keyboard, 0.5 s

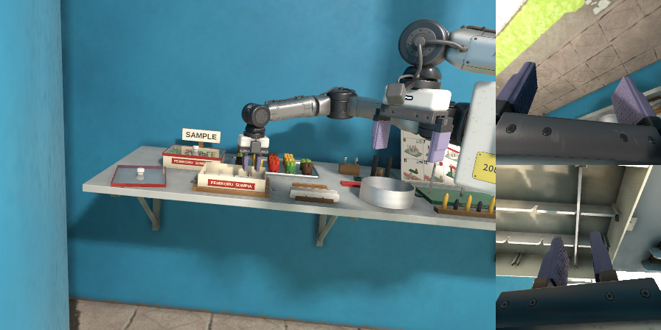R 38 333 1306, -1 100 0, 98 1 19, 30. L 287 120 689, 0 100 0, -64 0 76, 94. Base. Camera 407, 2 24 97, 100 -8 0

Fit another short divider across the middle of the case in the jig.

R> d51 r13 s14 q20
